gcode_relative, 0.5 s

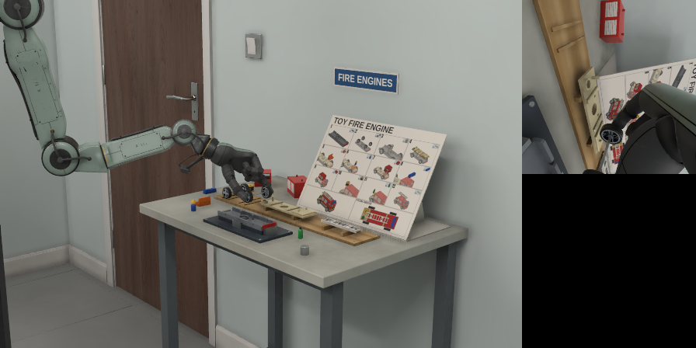R 573 -362 84, 2 -76 -65, 100 1 1, 50, tips 19 10 149, 20 104 150, 8 54 76, -14 52 67. Base. Camera -754 -1954 648, 63 74 -24, 76 -65 0

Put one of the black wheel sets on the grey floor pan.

G91 G1 X-54.4 Y-78.5 Z-14.3 A-0.1 B-0.2 C0.3 S34.8
